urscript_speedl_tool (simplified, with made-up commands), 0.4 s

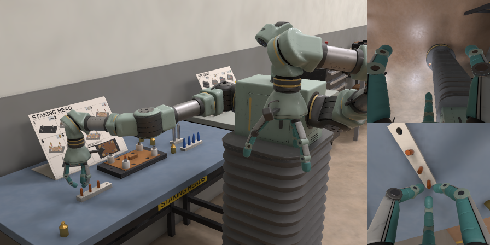R -400 626 1278, 0 100 1, -10 1 -99, 22, tips 0 -19 147, 16 9 146, -16 10 147. L 225 332 816, 0 100 0, -99 0 14, 142, tips 0 82 147, 71 -41 147, -71 -41 147. Base. Camera 698, -1 30 95, 100 2 0

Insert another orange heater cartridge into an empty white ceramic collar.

right: speedl(in_tool([0.000, 0.000, 0.024, -0.02, 0.01, 0.00]), a=5)
right: rq_move(216)
right: set_thumb([0.000, 0.000, 0.000])
right: set_index([0.000, 0.000, 0.000])
right: set_middle([0.000, 0.000, 0.000])
left: speedl(in_tool([0.000, 0.000, 0.000, 0.00, 0.00, 0.00]), a=5)
left: rq_move(0)
left: set_thumb([0.000, 0.000, 0.000])
left: set_index([0.000, 0.000, 0.000])
left: set_middle([0.000, 0.000, 0.000])
set_base([0.000, 0.000, 0.000])
